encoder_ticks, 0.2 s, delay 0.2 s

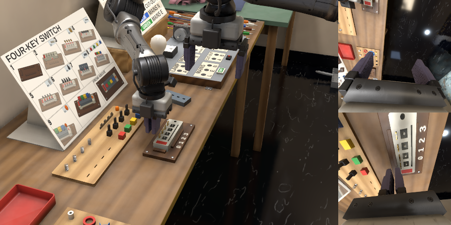R joints 6 34 -39 104 30 -86 40, 353 -231 868, 0 0 -100, 0 100 0, 7. L joints 70 11 -80 94 71 -97 80, 477 -39 1141, 0 0 -100, 0 100 0, 94. Torso joints 551. Base. Camera 1263 150 1528, -80 -29 -53, -35 94 0
2113,2434,1602,3227,2387,1068,2502,7,2843,2173,1135,3118,2852,947,2961,94,551,0,0,2048

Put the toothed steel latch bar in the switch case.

2044,2544,1660,3257,2450,1135,2459,10,2844,2173,1135,3118,2852,946,2961,94,551,0,0,2048
